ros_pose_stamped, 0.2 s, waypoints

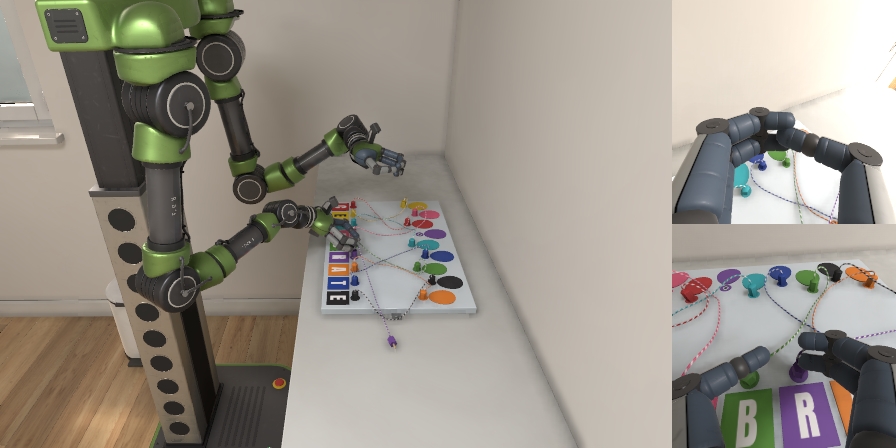R 437 39 923, 87 -9 -48, -7 -100 7, 25, tips 0 -22 129, 12 21 130, -12 21 131. L 549 54 1120, 75 -63 -22, -63 -77 7, 0, tips 0 2 122, 12 1 126, -12 1 126. Base. Camera 418 -1103 1629, -3 87 -50, 100 2 -3
right_pose: {position: {x: 0.4374, y: 0.0392, z: 0.9232}, orientation: {x: 0.860, y: -0.011, z: 0.509, w: 0.048}}
right_gripper: {position: 0.0253}
right_thumb: {thumb_x: 0.0000, thumb_y: -0.0216, thumb_z: 0.1294}
right_index: {index_x: 0.0115, index_y: 0.0210, index_z: 0.1304}
right_middle: {middle_x: -0.0115, middle_y: 0.0206, middle_z: 0.1309}
left_pose: {position: {x: 0.5494, y: 0.0543, z: 1.1201}, orientation: {x: 0.742, y: -0.240, z: 0.580, w: 0.235}}
left_gripper: {position: 0.0000}
left_thumb: {thumb_x: 0.0000, thumb_y: 0.0024, thumb_z: 0.1216}
left_index: {index_x: 0.0115, index_y: 0.0006, index_z: 0.1263}
left_middle: {middle_x: -0.0115, middle_y: 0.0006, middle_z: 0.1263}
base: {forward: 0.0000, left: 0.0000, turn_left: 0.000}

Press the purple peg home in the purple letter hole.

right_pose: {position: {x: 0.4398, y: 0.0437, z: 0.9115}, orientation: {x: 0.867, y: -0.008, z: 0.497, w: 0.045}}
right_gripper: {position: 0.0256}
right_thumb: {thumb_x: 0.0000, thumb_y: -0.0218, thumb_z: 0.1295}
right_index: {index_x: 0.0115, index_y: 0.0215, index_z: 0.1304}
right_middle: {middle_x: -0.0115, middle_y: 0.0209, middle_z: 0.1304}
left_pose: {position: {x: 0.5497, y: 0.0545, z: 1.1199}, orientation: {x: 0.742, y: -0.241, z: 0.580, w: 0.235}}
left_thumb: {thumb_x: 0.0000, thumb_y: -0.0105, thumb_z: 0.1112}
left_index: {index_x: 0.0115, index_y: 0.0120, index_z: 0.1189}
left_middle: {middle_x: -0.0115, middle_y: 0.0120, middle_z: 0.1189}
